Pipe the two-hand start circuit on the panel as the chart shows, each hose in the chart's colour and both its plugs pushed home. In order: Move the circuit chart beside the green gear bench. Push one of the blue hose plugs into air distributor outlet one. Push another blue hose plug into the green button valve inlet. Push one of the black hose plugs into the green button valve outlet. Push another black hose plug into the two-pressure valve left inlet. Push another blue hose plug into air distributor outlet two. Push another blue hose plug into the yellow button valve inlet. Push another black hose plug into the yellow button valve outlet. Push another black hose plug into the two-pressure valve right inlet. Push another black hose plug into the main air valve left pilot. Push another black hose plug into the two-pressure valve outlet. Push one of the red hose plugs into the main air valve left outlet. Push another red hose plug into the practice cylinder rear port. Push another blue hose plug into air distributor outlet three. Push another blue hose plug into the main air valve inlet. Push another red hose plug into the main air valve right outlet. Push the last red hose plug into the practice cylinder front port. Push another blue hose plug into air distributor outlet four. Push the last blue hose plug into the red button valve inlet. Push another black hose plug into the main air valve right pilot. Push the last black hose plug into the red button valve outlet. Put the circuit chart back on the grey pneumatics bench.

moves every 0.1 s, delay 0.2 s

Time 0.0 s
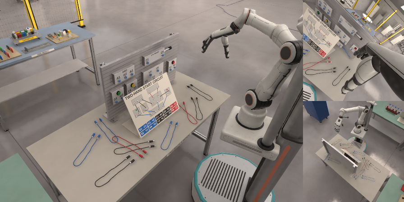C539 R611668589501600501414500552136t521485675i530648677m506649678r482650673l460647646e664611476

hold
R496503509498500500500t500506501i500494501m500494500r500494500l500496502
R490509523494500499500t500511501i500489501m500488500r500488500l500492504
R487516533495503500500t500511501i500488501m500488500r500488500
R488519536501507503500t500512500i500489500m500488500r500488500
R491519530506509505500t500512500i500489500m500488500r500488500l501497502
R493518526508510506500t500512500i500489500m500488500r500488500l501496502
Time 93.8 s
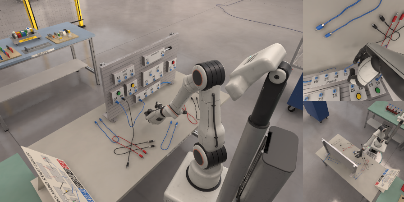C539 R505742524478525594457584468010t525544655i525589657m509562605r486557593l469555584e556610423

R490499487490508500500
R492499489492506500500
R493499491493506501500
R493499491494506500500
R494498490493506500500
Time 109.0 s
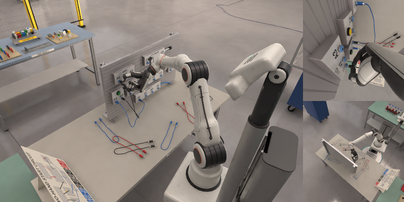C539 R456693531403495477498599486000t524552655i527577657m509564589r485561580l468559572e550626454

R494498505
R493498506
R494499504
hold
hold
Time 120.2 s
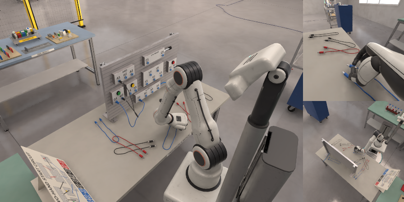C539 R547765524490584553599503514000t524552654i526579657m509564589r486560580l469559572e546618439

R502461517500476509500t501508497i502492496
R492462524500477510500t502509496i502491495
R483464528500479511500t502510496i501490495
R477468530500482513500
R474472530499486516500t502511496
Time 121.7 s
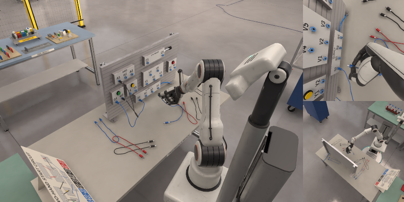C539 R516740557407537505534576555000t524552655i526578657m509564589r485561579l469559572e567624454

R484529517480492500500
R480520519484492496500
R478509520491494496500
R479503518497497498500
R482500515
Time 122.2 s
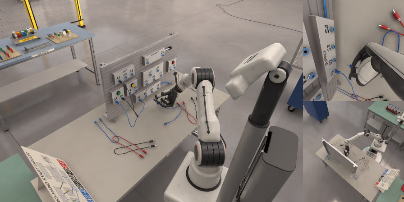C539 R507756566407528478523594524000t524552655i526578657m509564589r485561579l469559572e564654479

R484499513
R490499509
R495498504
Rt502509496
Rt501506498i501493497m500500499r500501499
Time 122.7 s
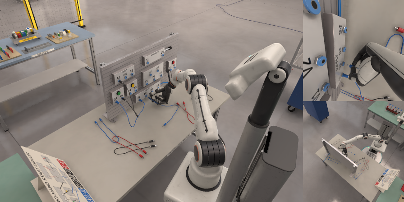C539 R500756573407529476524594523000t524552655i526578657m509564589r485561579l469559572e561661483

R501499498500501500500t501505498i501495497
hold
R500499499
hold
hold
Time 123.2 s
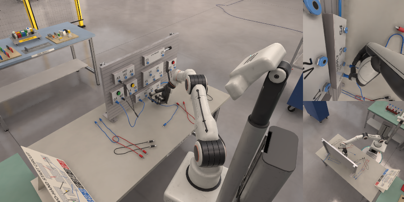C539 R499756573407529477524594523000t524552655i526579657m509564588r486561579l469559572e561661482

hold
hold
R501498498
hold
R501498498
hold
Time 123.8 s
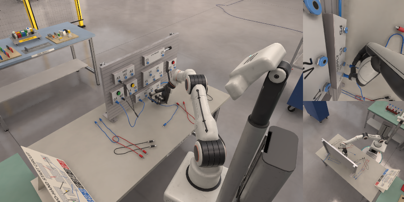C539 R499756573407529477524594523000t524552655i526579657m509564588r486561579l469559572e561660482

hold
R499498501499500499500
R498498503499500498500
R498498502499500499500
hold
hold
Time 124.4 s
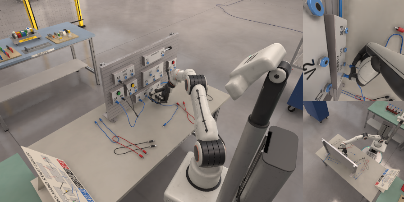C539 R499756574407530477525594522000t524552655i526579657m509564588r486561579l469559572e560662483

hold
hold
R500499501
R499499502
R498499502
R498499501
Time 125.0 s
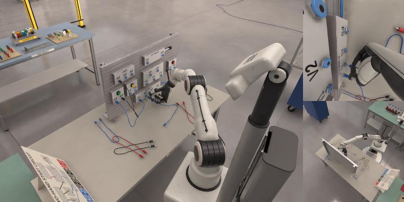C539 R499756574407530477525594522000t524552655i526579657m509564588r486561579l469559572e560662483

R498499501
R498498501
hold
hold
Rt501506497i501493497
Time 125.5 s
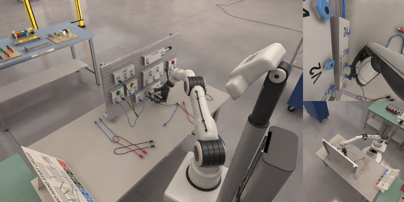C539 R498756576407530477525594521000t524552655i526579657m509564588r486561579l469559572e559664484

Rt502507497i502492496
Rt502508497i502491496
Rt502509496i502490495
Rt502511495i502489494
hold
Rt502513494i502487493m500500501r500500501
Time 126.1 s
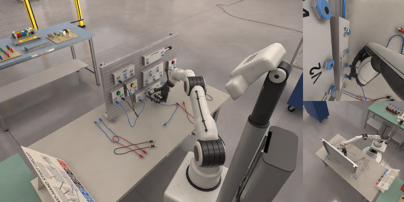C539 R498756576407530477525594521000t524552655i526579657m509564588r486561579l469559572e559664484

R499498500t503519490i503482489l501500501
Ri503481489
R499499500r500500499
R498498500t503519490i503480488
hold
